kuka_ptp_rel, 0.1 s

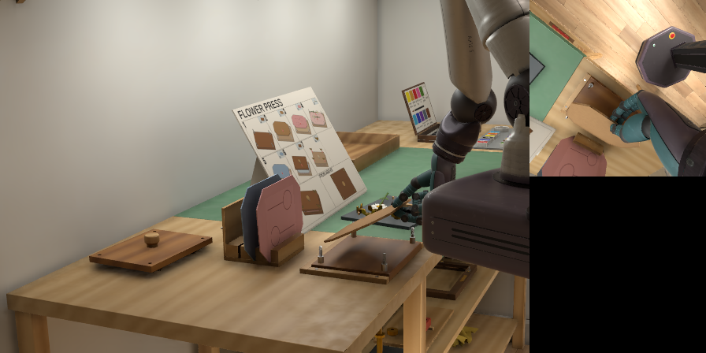R joints 16 38 -23 125 86 36 44, 447 -150 112, 81 36 -45, -42 -18 -89, 0, tips 15 40 125, 24 55 126, 6 54 125, -10 42 56, -22 42 51. Torso joints 789. Base. Camera -525 971 505, 75 -62 -22, -64 -77 -4

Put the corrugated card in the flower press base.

PTP_REL {A1 -0.05, A2 0.41, A3 0.10, A4 -0.18, A5 0.48, A6 -0.02, A7 -0.31}
